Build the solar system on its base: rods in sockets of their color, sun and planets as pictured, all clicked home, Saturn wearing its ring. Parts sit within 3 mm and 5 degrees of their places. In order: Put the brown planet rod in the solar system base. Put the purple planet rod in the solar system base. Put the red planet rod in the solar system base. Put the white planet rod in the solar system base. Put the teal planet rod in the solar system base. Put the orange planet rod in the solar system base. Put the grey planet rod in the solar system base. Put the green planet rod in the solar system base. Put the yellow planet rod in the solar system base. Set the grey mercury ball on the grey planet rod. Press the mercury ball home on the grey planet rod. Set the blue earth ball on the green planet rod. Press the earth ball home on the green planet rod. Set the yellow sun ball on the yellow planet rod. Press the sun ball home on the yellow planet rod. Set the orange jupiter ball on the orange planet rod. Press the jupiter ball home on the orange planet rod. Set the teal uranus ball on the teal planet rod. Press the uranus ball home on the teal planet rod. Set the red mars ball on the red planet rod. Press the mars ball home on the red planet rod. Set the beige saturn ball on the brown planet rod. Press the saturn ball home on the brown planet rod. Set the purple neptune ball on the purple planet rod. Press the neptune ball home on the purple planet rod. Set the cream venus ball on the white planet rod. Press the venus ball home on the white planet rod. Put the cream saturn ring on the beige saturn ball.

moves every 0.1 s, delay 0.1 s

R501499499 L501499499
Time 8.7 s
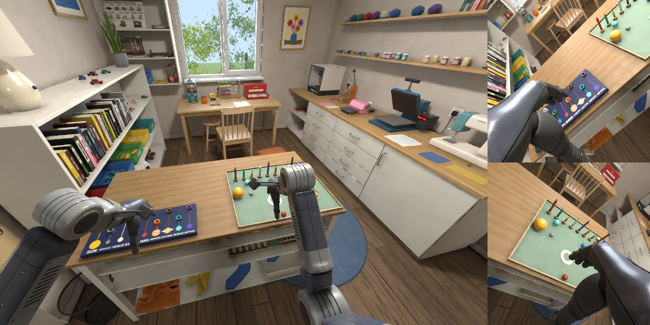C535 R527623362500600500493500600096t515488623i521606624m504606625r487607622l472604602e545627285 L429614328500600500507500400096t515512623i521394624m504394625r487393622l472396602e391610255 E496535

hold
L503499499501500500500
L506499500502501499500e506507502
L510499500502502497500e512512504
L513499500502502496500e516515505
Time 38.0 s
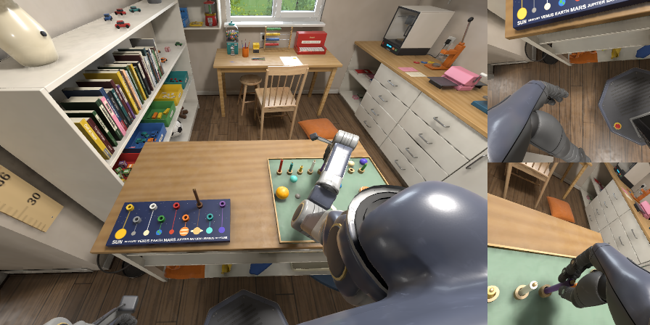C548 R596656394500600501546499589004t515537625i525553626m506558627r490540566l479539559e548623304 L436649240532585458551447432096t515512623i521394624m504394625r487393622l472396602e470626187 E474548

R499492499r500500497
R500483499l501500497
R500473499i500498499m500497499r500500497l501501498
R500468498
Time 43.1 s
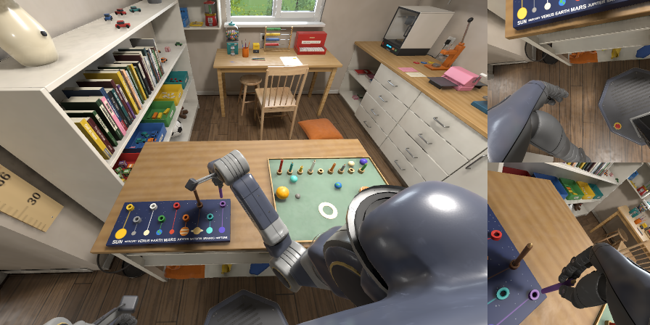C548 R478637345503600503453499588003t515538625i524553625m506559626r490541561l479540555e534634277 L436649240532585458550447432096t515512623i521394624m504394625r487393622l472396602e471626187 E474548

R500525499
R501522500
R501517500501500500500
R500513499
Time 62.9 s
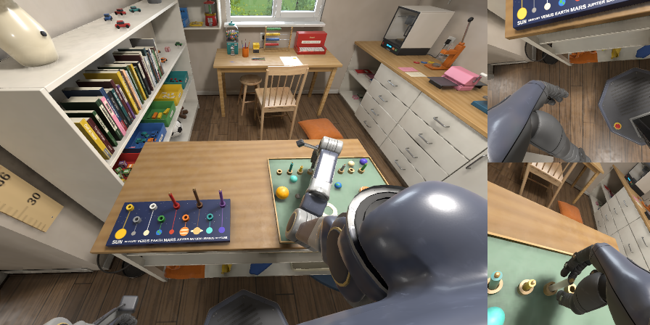C548 R583662393500600500539500592018t515530625i524563626m507563625r490540566l479539559e544626299 L436649240532585458551447432096t515512623i521394624m504394625r487393622l472396602e470626187 E474548

Rt500505500i500494500m500495500
Rt500505500i500493500m500494500
Rt499506500i500493500m500494500
Rt499501499m500497499
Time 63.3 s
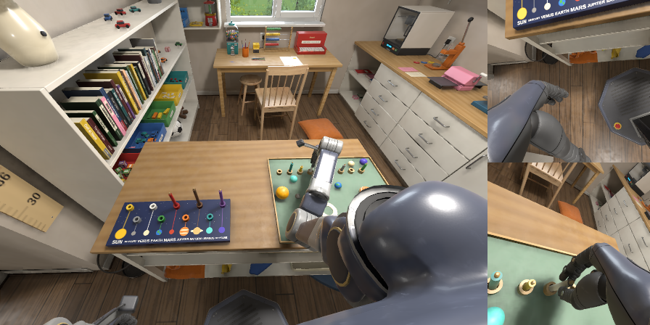C548 R583662393500600500539500592006t516535625i524556626m507558626r490540566l479539559e544626299 L436649240532585458551447432096t515512623i521394624m504394625r487393622l472396602e470626187 E474548

Rt500506497i499497498r500501499
Ri499499498m499498498r500501498l500501498
R500498499t501509498i500498499m499496499r500500497l501500497
R500492499r500500497l501500497
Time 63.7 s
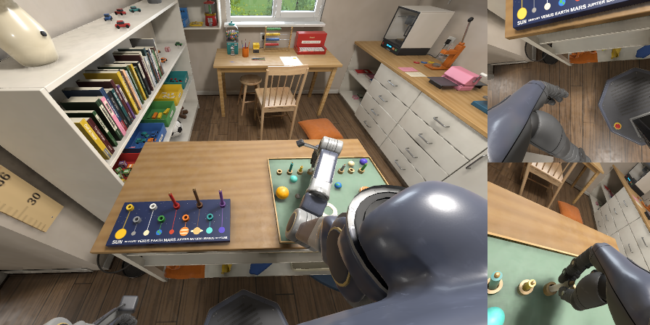C548 R583662393500600500539500592004t515536624i524554626m506557625r490541565l478539558e544626299 L436649240532585458551447432096t515512623i521394624m504394625r487393622l472396602e470626187 E474548

R500483499t501507499i499496499r500500497l500501498
R499473499
R499467499
R500471499
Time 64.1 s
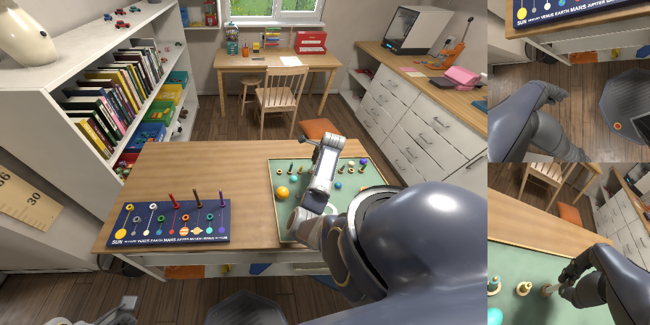C548 R583653393500600500539500592003t515537625i524553626m506557626r490540561l478540556e544625302 L436649240532585458551447432096t515512623i521394624m504394625r487393622l472396602e470626187 E474548

R500479499
R500487499
hold
hold
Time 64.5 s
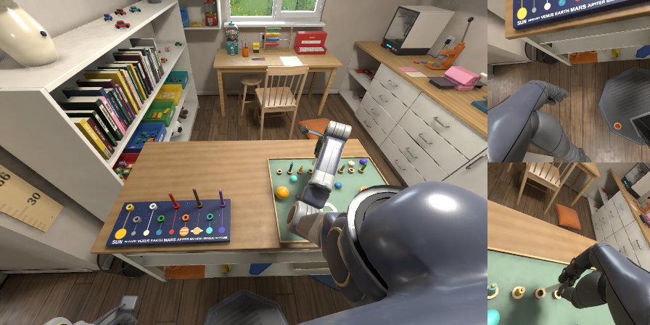C548 R583646393500600500539500592003t515537625i524553626m506557626r490540561l478540556e544623304 L436649240532585458551447432096t515512623i521394624m504394625r487393622l472396602e470626187 E474548

hold
R499491499
R496482498
R483475497500497500500
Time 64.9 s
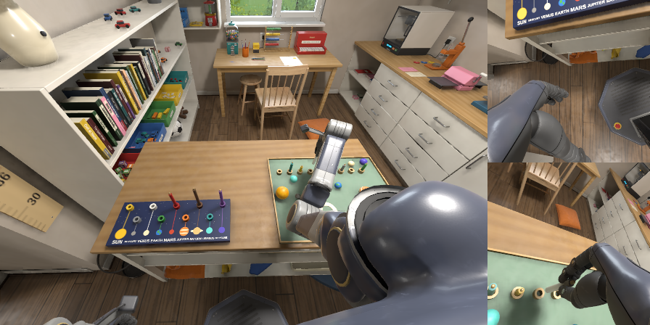C548 R583642393500600500539500592003t515537625i524553626m506557626r490540561l478540556e544623305 L436649240532585458551447432096t515512623i521394624m504394625r487393622l472396602e470626187 E474548

R469474495500494500500
R458483494500492500500
R451495493500490500500
R448500492500490500500
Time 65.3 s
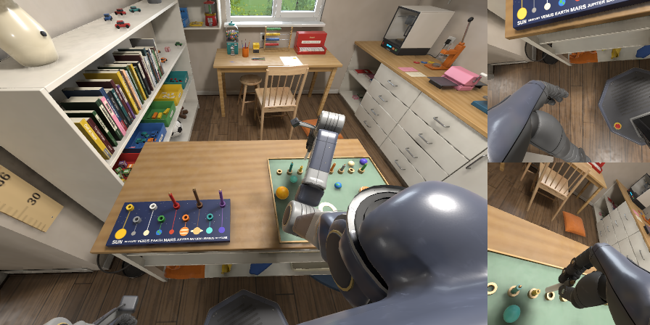C548 R565635391500600500528500596003t516537625i524553626m506557626r490540561l478540556e540624303 L436649240532585458551447432096t515512623i521394624m504394625r487393622l472396602e470626187 E474548

R448501492500490500500
R449501492500490500500
R448501493500490500500
R448501492500490500500
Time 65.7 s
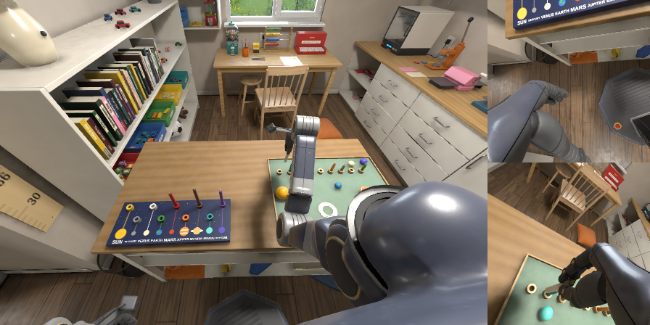C548 R542636388501600500512500599003t516537625i524553626m506557626r490540561l478540556e535627297 L436649240532585458551447432096t515512623i521394624m504394625r487393622l472396602e470626187 E474548

R449500492501490500500
R449501491500490500500
R449501491500490500500t499506498m500495497r500501499l501500499
R449501490500490500500
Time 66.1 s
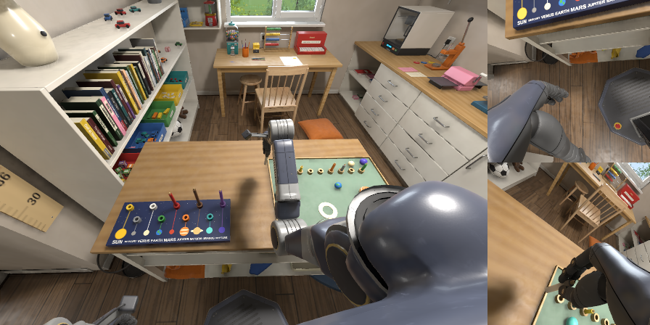C548 R519636385502600501497499600003t515537625i524553626m506557626r490541561l479540555e531628294 L436649240532585458551447432096t515512623i521394624m504394625r487393622l472396602e471626187 E474548

R450501489500490500500
R450501487501490500500
R450501487501490500500
R450501486500490500500
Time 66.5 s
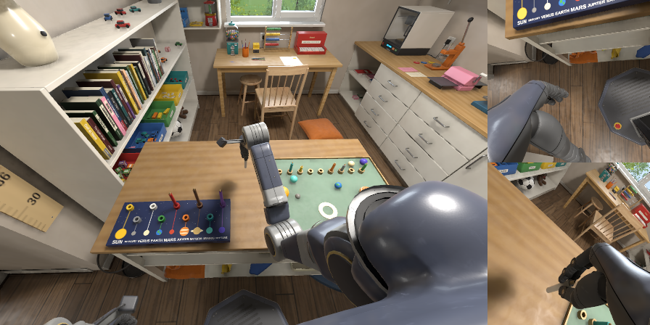C548 R496637379502600502481498598003t515537625i524553626m506557626r490541560l479540555e528628293 L436649240532585458550447432096t515512623i521394624m504394625r487393622l472396602e471626187 E474548

R451500485500489500500
R451501484500489500500
R451501483500490500500
R452501482501490500500
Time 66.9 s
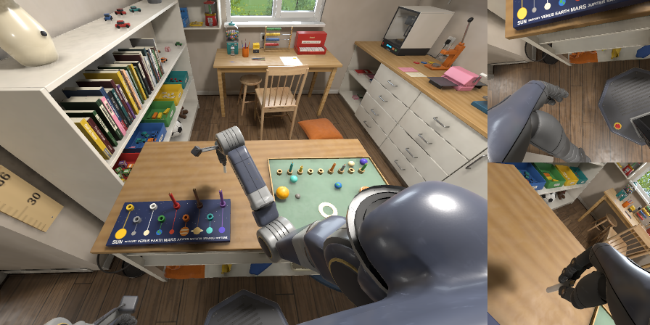C548 R474638372502600502466499594003t515537625i524553626m506557626r490541560l479540555e523626293 L436649240532585458550447432096t515512623i521394624m504394625r487393622l472396602e471626187 E474548

R452501480501490500500
R453501480500490500500
R453501479500489500500
R453501478500489500500
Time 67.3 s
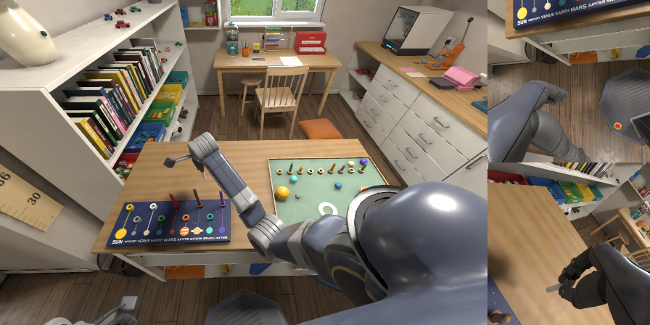C548 R452639364503600503451499587003t515537625i524553626m506557626r490541560l479540555e516624294 L436649240532585458550447432096t515512623i521394624m504394625r487393622l472396602e471626187 E474548

R453501478501490500500
R454501477501490500500
R454501477500489501500
R454500477500489501500
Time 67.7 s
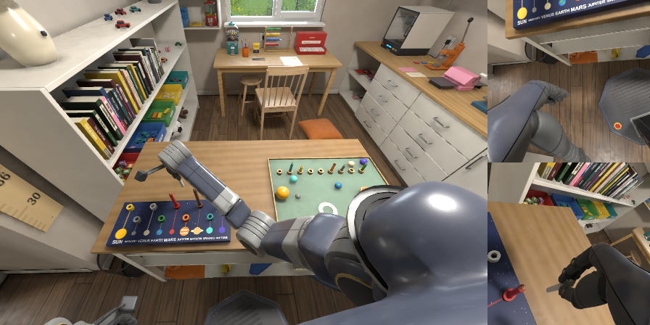C548 R431640354502600504437498578003t515537625i524553626m506557626r490541560l479540555e508619295 L436649240532585458550447432096t515512623i521394624m504394625r487393622l472396602e471626187 E474548

R455500477500490500500
R455501477500490500500
R458501479501490500500
R469500484501493500500
